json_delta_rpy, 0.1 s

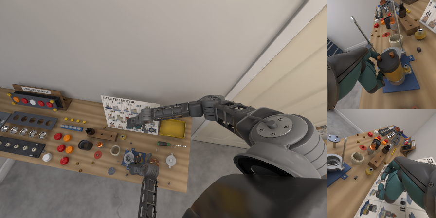R 519 -109 173, 0 1 -100, 77 63 0, 5, tips 18 32 106, 18 62 108, 6 43 74, -10 40 66. L 352 53 67, 12 -11 -99, -68 -73 0, 0, tips 14 -39 106, 24 -54 108, 7 -44 70, -10 -40 63. Base. Camera 200 -46 1027, 28 -32 -90, -75 -66 0

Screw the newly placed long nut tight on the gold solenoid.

{"right": {"grip": 0.06}, "left": {"thumb": {"thumb_x": -2.2, "thumb_y": 2.6, "thumb_z": 0.7}, "index": {"index_x": 2.1, "index_y": -2.9, "index_z": 1.0}}}
